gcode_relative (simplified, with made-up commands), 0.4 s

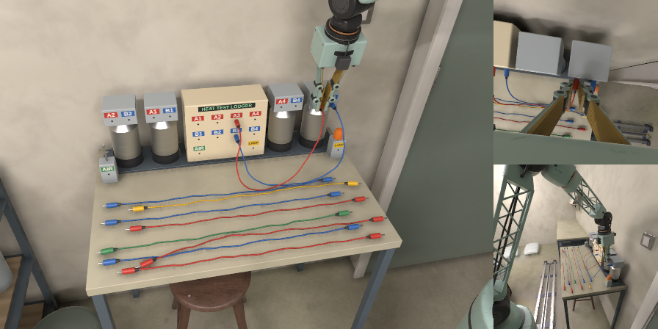R 288 -702 207, 0 -21 -98, -100 1 0, 12. Base. Camera 772 299 847, -20 -75 -63, -97 22 4

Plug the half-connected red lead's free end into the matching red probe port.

G91 G1 X-0.7 Y-1.0 Z0.0 A0.0 B0.0 C0.0 S0.0
